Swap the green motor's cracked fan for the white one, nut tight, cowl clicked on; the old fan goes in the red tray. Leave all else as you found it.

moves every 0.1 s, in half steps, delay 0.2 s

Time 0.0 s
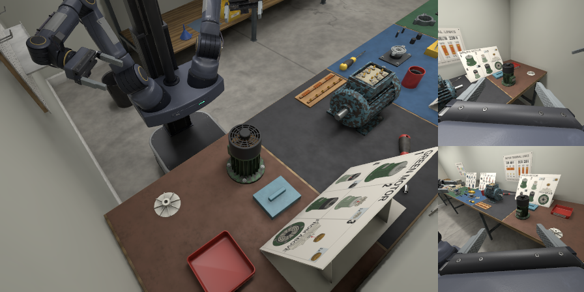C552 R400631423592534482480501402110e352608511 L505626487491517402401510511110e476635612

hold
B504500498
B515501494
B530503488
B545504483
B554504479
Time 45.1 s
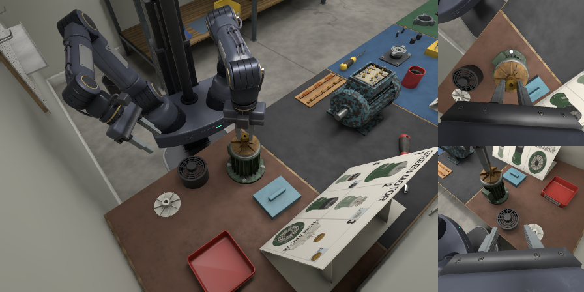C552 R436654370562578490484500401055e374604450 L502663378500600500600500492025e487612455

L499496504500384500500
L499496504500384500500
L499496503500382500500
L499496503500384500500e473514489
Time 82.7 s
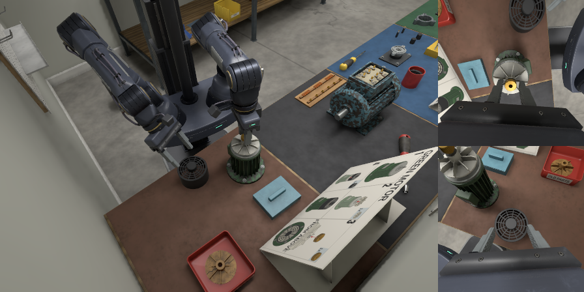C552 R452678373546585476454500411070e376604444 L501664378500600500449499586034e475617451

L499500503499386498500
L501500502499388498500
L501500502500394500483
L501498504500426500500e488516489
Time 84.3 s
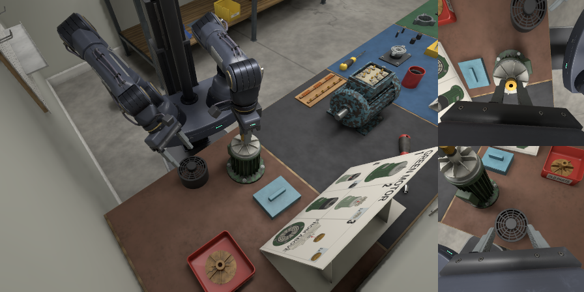C552 R452678373546585476454500411070e376605444 L502664378500600500477500597025e478616452

L498498505500616500500
L498498505501614502500e525496504
L498498505503614501500
L499498504503614501500
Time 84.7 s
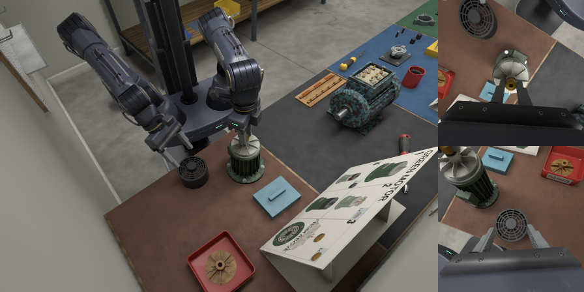C552 R452678373546585476454500411070e376604444 L502664378500600499565500576024e484613455

L499498504500616500500
L499498504500618500500
L499498504500618500500
L500498506502616499500e520498502
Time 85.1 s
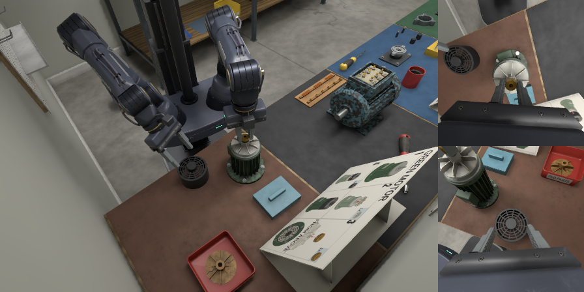C552 R452678373546585476454500411070e376604444 L502664378500600500599500513024e488612455

L500498506502612499500
L500498506500616500500
L502498506500614500500
L501498504500614500500
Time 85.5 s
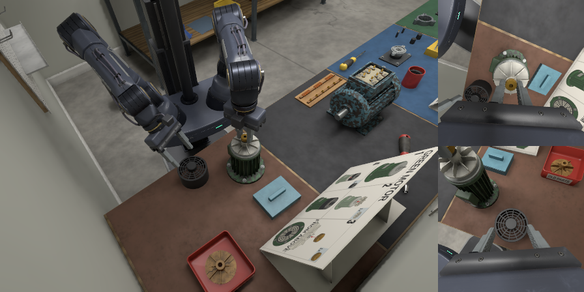C552 R452678373546585476454500411070e376604444 L501665378500600500568500427024e494611456

L501498504500614500500e518502498
L501498504500614500500
L501498504500614500500
L501498504500614500500
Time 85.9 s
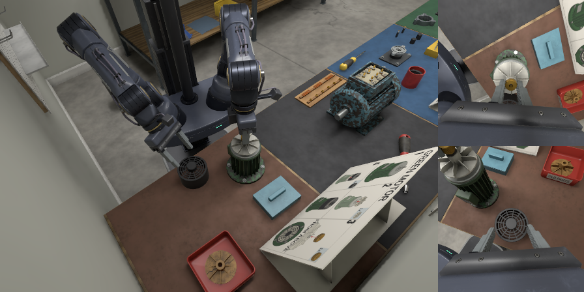C552 R452678373546585476454500411070e376604444 L501665378500600500491500400024e499611457

L501498504500616500500
L501500504500616500500
L501498504500608500500
L501498502500568500500
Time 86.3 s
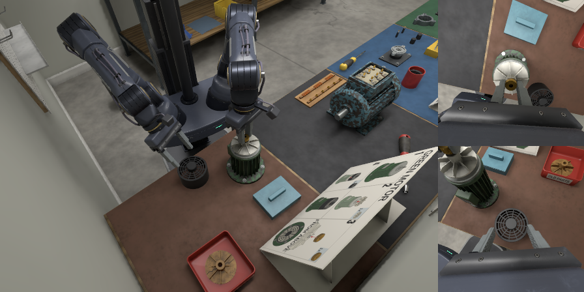C552 R452678373546585476454500411070e376604444 L501665378500600500427500432024e503612457

L501498502500528500500
Le493500498
hold
hold
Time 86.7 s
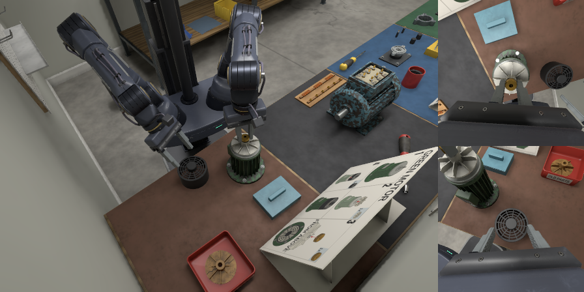C552 R452678373546585476454500411070e376604444 L502665378500600500403500477024e506612457

L501498502500494500510
L501498502500482500500
L501498502500448500500
L501498502500412500500
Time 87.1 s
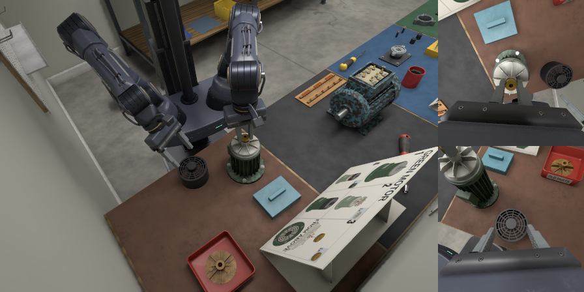C552 R452678373546585476454500411070e376604444 L502665378500600500403500475024e505612457

L501498502500392500500
L499500503500392500500
L499500503502392499500e473498497
L499498503502392499500
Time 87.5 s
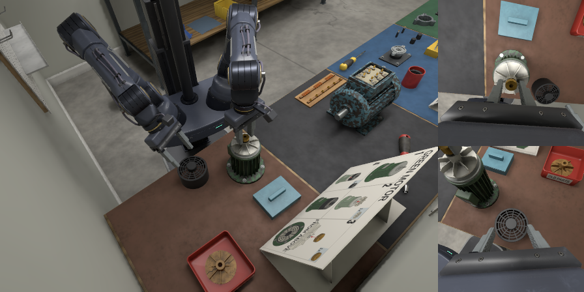C552 R452678373546585476454500411070e376604444 L502664378500600500430500429034e503612457

L499498503500394500500
L501500504500392500500
L501498504500392500500
L501498502500392500500
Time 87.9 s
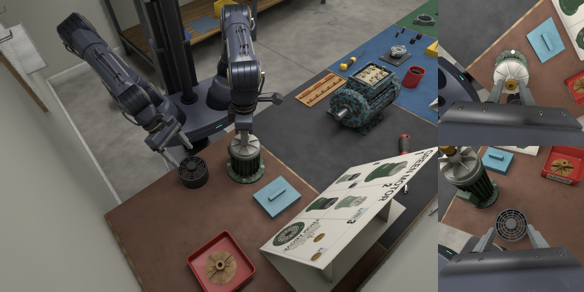C552 R452678373546585476454500411070e376604444 L501665378500600500501500400034e498611456

L501498502500390500500e471504495
L501500502500392500500
L499498503500392500500
L501498502500390500500
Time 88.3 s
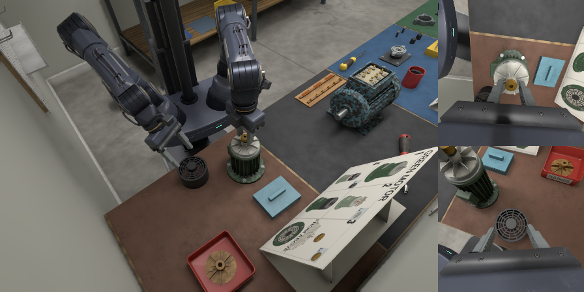C552 R452678373546585476454500411070e376604444 L502665378500600500578500438034e492611456

L501500502500392500500
L501500502500392500500
L501498504500390500500e472508493
L499498503500390500500
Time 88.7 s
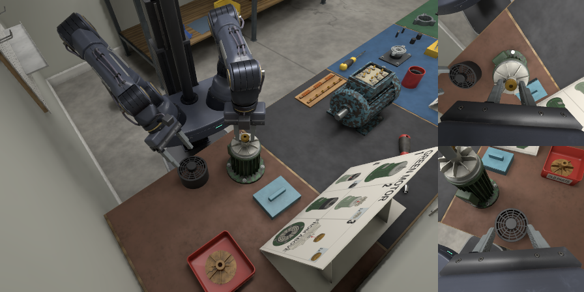C552 R452678373546585476454500411070e376604444 L502665378500600500600500502034e489612456

L499498503500392500500
L501498502500392500500
L501500504500392500500
L501500502500392500500e473510489
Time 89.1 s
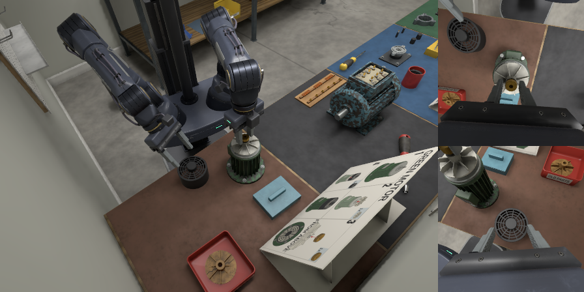C552 R452678373546585476454500411070e376605444 L502665378500600500561500579034e482614454

L501498502500394500500
L501498502500394500500
L499498504500392500500
L501500502500396500483
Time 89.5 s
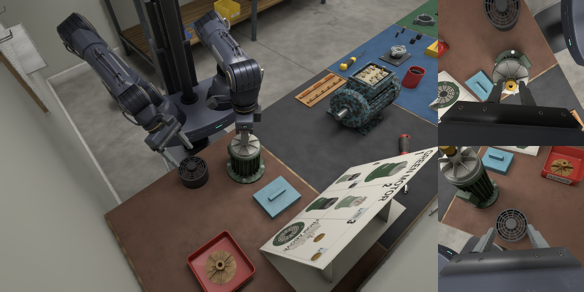C552 R452678373546585476454500411070e376604444 L502665378500600500488500599034e477616452

L501500502500432500500
hold
L501498504498532501500e501498502
L499498504500582500500
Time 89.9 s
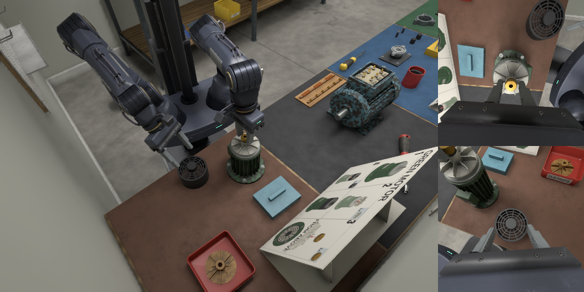C552 R452678373546585476454500411070e376604444 L502665378500600500433500575025e475617451

L499498504500606500500
L499498504500614500500
L499498504500612500490
L499498504501614502500
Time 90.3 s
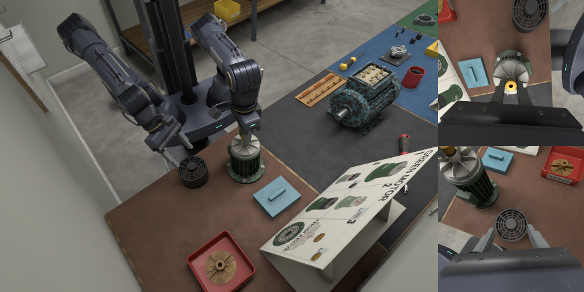C552 R452678373546585476454500411070e376604444 L502665378500600500474500597025e477616452

L499498504501614502500e523494505
L499498504501612502500
L499498504500612500500
L499498504500616500500
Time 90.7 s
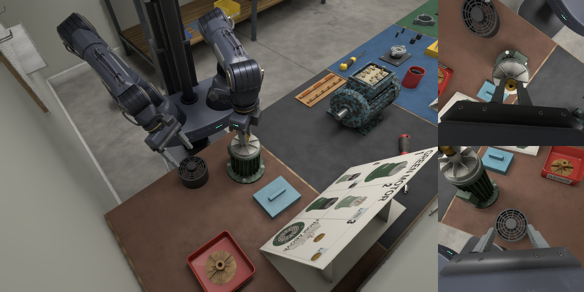C552 R452678373546585476454500411070e376604444 L502665378500600500560500580025e483613454

L499498504500614500500
L499498504500614500500
L499498504500614500500e522498501
L499498504500616500500
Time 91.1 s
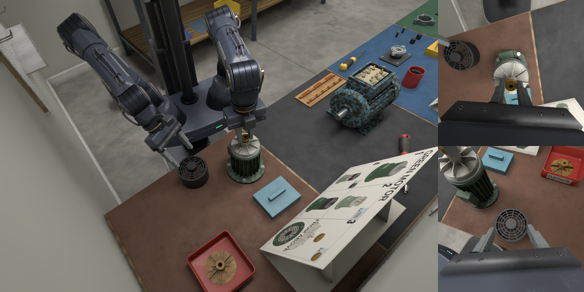C552 R452678373546585476454500411070e376604444 L502665378500600500597500522025e487612455

L499498504500612500500
L499498504500614500500
L499498504500614500500
L499498504500612500500
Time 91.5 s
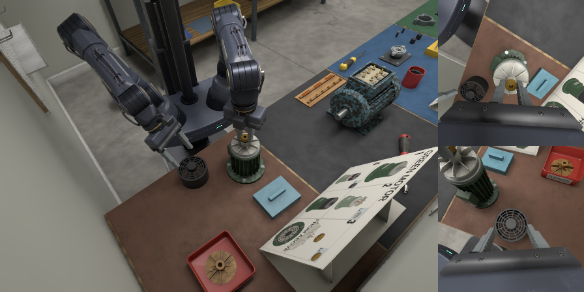C552 R452678373546585476454500411070e376605444 L502665378500600500577500437025e494611456

L499498504500614500500e518500498
L499498504500612500500
L499498504500614500500
L499498504500614500500
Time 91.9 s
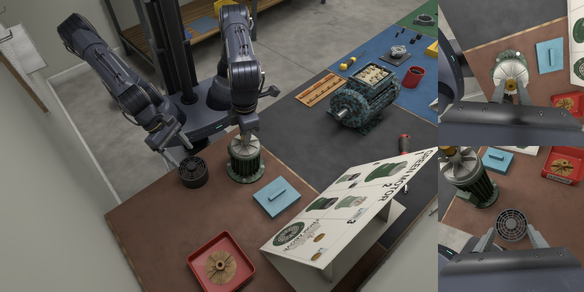C552 R452678373546585476454500411070e376604444 L502665378500600500519500402025e497611457

L499498504500614500500
L499498504500612500500
L499498504500614500500e516504498
L499498504500608500500
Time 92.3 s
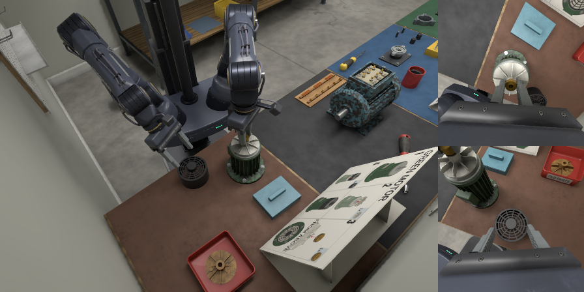C552 R452678373546585476454500411070e376604444 L502665378500600500434500424025e503612457

L499498504500570500500
hold
hold
hold
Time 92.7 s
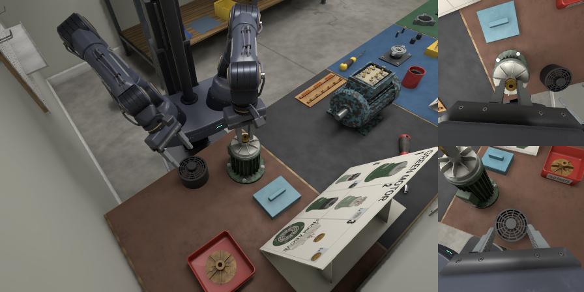C552 R452678373546585476454500411070e376605444 L502665378500600500403500475025e505612457

L501498502500500500500
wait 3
L499498504500496500510
L499498504500484500500
L499498504500446500500
L499498504500408500500
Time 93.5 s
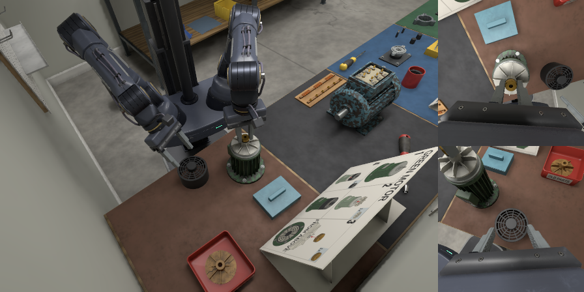C552 R452678373546585476454500411070e376605444 L502665378500600500403500475025e505612457

L499498503500388500500
L501500502500384500500
L501500502500382500500e473500497
L501498502500386500500
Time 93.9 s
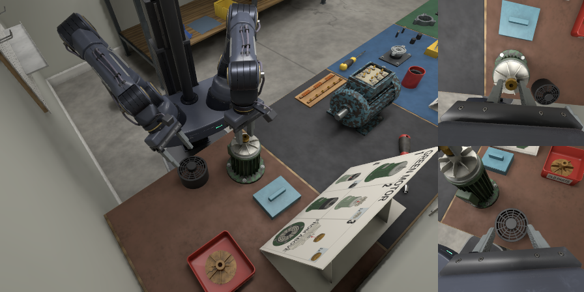C552 R452678373546585476454500411070e376605444 L502665378500600500440500420035e502612457

L499498503500386500500
L501498502500384500500
L501500502500384500500
L501498502500382500500e473500495
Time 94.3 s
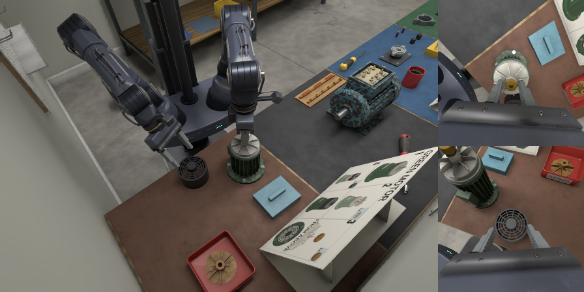C552 R452678373546585476454500411070e376605444 L501665378500600500518500402035e497611456

L499498503500384500500
L499498503500392500465
L501500504500424500500
hold
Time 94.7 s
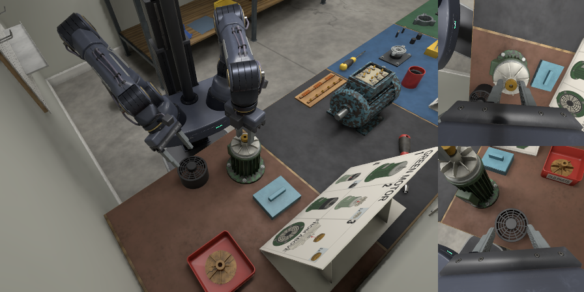C552 R452678373546585476454500411070e376604444 L501665378500600500579500439035e493611456

L501500502500526500500
L501498502500572500500
L499498503500594500500e515500501
L499498503500600500500
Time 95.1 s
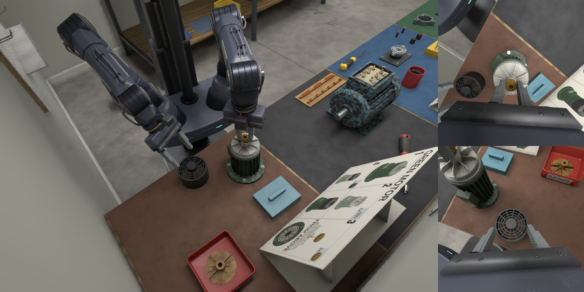C552 R452678373546585476454500411070e376604444 L502665378500600500592500461025e492611456

L499498503501600502500
L499498503501598502500
L499498503501580502500
L499498503501566502500
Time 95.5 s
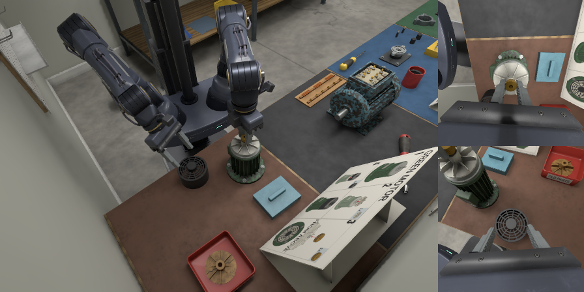C552 R452678373546585476454500411070e376605444 L502665378500600500545500411024e496611456

L499498503501558502500
L497498503501554502500
L498498505500554500500e504500499
L498498505500554500500
